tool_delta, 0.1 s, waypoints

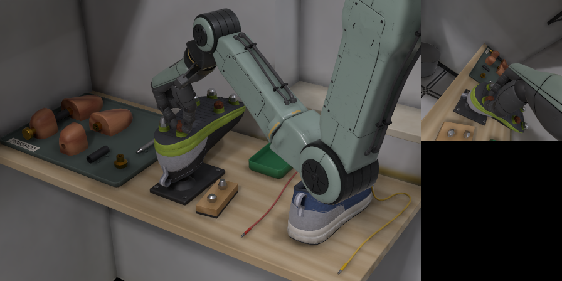R -90 670 1282, 10 99 10, -75 0 66, 4, tips 21 39 148, 21 71 150, 8 54 76, -13 51 68. Camera 1647, -2 49 87, 100 4 0

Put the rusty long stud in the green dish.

R498500498495500466496t501518494i503483494m500500500r500500500
